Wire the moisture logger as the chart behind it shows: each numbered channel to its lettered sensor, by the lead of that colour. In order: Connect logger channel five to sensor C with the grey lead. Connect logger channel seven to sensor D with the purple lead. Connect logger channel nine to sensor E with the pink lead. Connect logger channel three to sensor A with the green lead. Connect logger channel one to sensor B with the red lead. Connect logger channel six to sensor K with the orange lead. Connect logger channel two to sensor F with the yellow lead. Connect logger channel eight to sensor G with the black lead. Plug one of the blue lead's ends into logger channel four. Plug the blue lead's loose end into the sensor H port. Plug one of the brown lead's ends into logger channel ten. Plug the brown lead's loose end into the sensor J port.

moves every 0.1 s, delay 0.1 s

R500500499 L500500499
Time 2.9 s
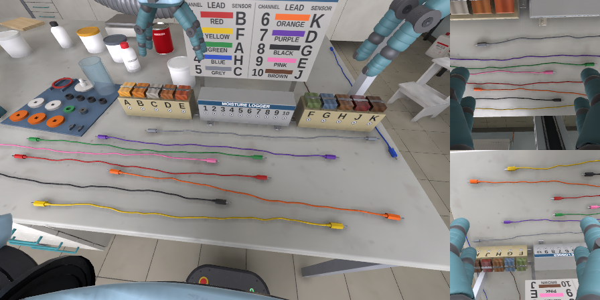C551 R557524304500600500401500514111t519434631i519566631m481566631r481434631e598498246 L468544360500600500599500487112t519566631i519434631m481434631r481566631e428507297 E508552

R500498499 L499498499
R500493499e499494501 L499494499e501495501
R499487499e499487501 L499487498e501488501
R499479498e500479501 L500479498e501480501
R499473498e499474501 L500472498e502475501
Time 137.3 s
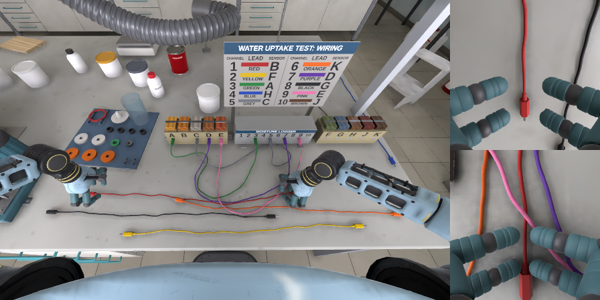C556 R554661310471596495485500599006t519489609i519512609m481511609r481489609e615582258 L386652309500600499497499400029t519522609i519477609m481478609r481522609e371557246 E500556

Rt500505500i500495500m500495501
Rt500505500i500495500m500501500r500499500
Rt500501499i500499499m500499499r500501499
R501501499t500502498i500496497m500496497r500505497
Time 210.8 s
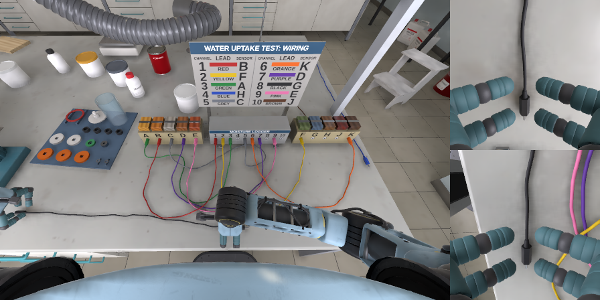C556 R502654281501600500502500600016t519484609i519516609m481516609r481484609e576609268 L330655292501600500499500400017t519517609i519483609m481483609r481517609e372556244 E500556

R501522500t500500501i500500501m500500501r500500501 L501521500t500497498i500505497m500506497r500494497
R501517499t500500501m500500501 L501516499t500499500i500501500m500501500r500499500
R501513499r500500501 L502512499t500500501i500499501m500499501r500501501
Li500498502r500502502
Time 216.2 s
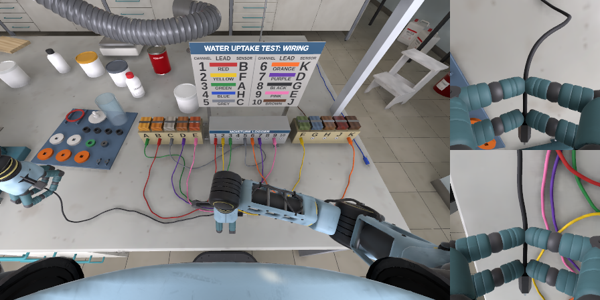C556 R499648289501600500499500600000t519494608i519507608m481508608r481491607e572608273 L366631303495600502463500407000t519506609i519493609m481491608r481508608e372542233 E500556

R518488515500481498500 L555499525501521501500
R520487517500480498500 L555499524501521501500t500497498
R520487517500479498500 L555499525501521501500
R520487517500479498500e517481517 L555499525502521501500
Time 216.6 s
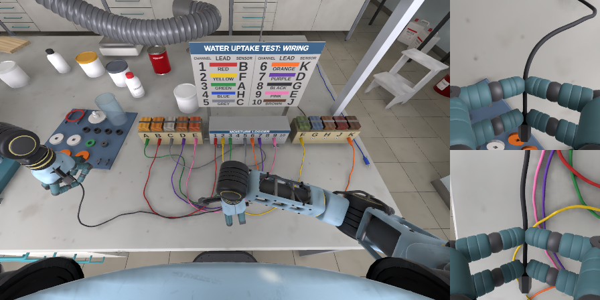C556 R504645294503600501479500598000t519494608i519507608m481508608r481491607e576604276 L384631311494600503443499418000t519506610i519493609m481491608r481509608e371546239 E500556

R520488517500479499500e519476519 L555499524502520501500
R520489517500479499500e519476518 L555499523502520501500
R522491517501480498500 L557499521501519500500
R522493517501480498500 L557499518501519500500
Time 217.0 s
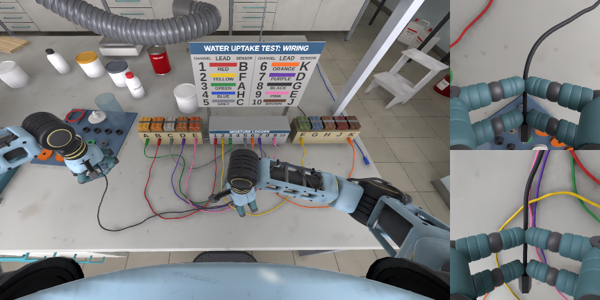C556 R511641299504600502456500590000t519494608i519507608m481508608r481491607e582598282 L401631319494600506426500433000t519506610i519493609m481491608r481509608e372554248 E500556

R522495517501479498500 L559499515501518500500
R521497517501479498500 L559499513501517500500e515521537
R521498517501479498500 L560499511501515500500e518522537
R522499518501480498500 L560499508500514500500e520521537
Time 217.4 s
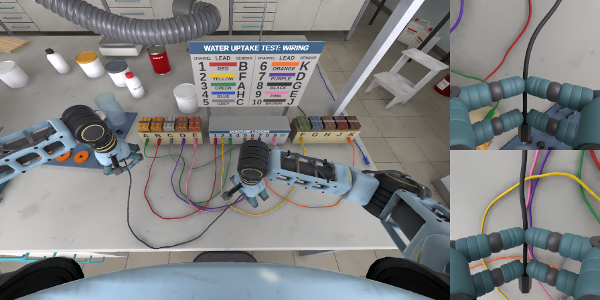C556 R517639305505600504437500578000t519494608i519507608m481508608r481491607e587592284 L419631324496600507414500449000t519506610i519493609m481491608r481509608e375562259 E500556

R522500518501480499500 L561499505500513500500e523520537
R522500518501479499500 L562499503500513500500e525520536
R522500517501479499500 L562499502500512499500
R522500518501479499500 L562499501500512499500
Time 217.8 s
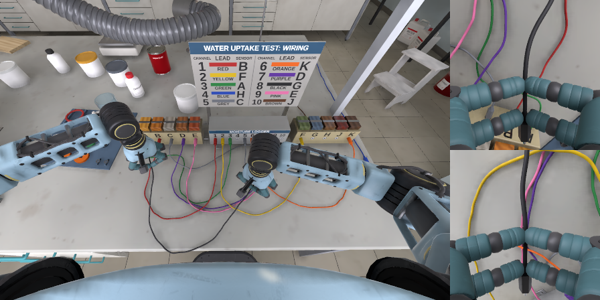C556 R524640311505600506421501561000t519494608i519507608m481508608r481491607e593588284 L438631327496600508407500462000t519506610i519493609m481491608r481509608e382569270 E500556

R522499518501479500500 L561499501501512499500
R522499518500480500500 L561499501501512500500e537510536
R522499518500480500500 L561499502501512500500
R522499519500480500500 L561499502500512500500
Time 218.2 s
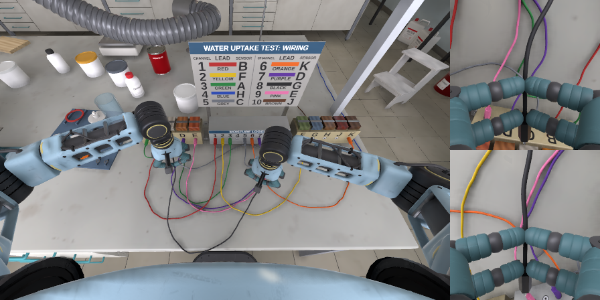C556 R530639317504600508409500541000t519494608i519507608m481508608r481491607e598584283 L458631328498600508403500475000t519506610i519493609m481491608r481509608e392574282 E500556

R522500519500479500500 L561499502500512499500m500503498
R522499519500479500500 L560499501500512499500
R521499518500480500500 L559499501501511499500
R520499517501481500500 L556499501501511500500
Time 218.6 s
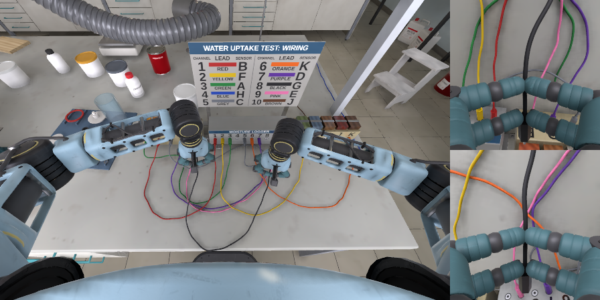C556 R537640324502600508402500519000t519494608i519507608m481508608r481491607e602580281 L477631329499600508401500488000t519506610i519493609m481491608r481509608e406577292 E500556

R517499515501484500500 L547499501501509500500r500497498
R513499512501487500500 L537499500501507499500
R508499507 L522499500
L510499499500502499500
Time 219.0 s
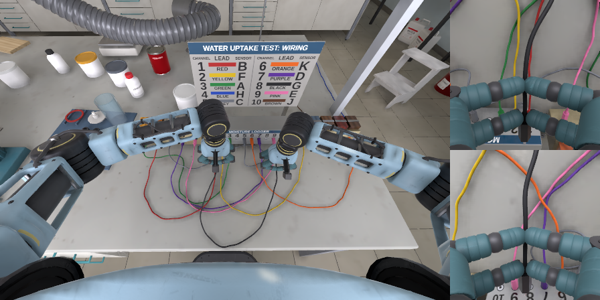C556 R542640329500600509400500502000t519494608i519507608m481508608r481491607e604577280 L492631329499600509400500497000t519506610i519493609m481491608r481509608e419578298 E500556

hold
hold
hold
L500500499
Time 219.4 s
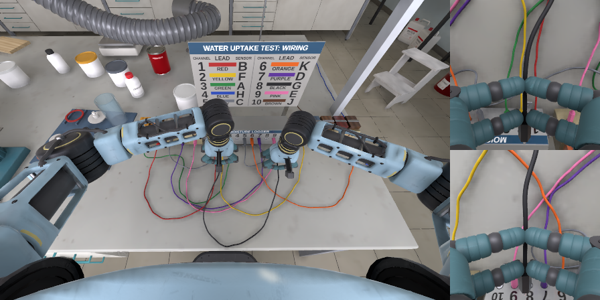C556 R543640329500600509400500500000t519494608i519507608m481508608r481491607e605577280 L494631329500600508400500498000t519506610i519493609m481491608r481509608e421578298 E500556

hold
hold
R498499498
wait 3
R499500499
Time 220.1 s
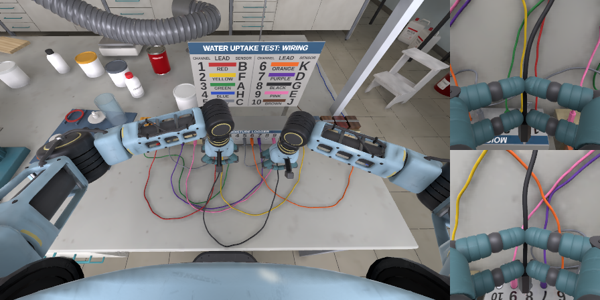C556 R543639329500600509400500500000t519494608i519507608m481508608r481491607e605577280 L494631329500600508400500498000t519506610i519493609m481491608r481509608e422578298 E500556

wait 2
B500497500
B500488500
B500476500
B500464501
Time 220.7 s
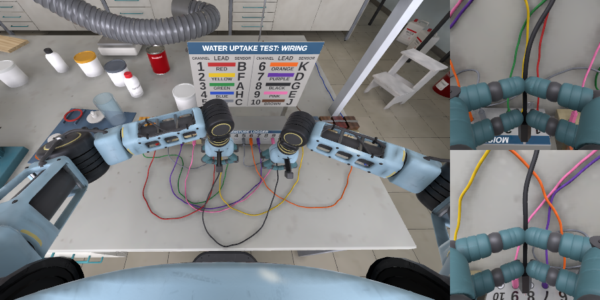C556 R543639329501600509400501500000t519494608i519507608m481508608r481491607e606577280 L494631329501600508400501498000t519506610i519493609m481491608r481509608e422578298 E500556

B500454501
B500447501
B500445500
B500445500
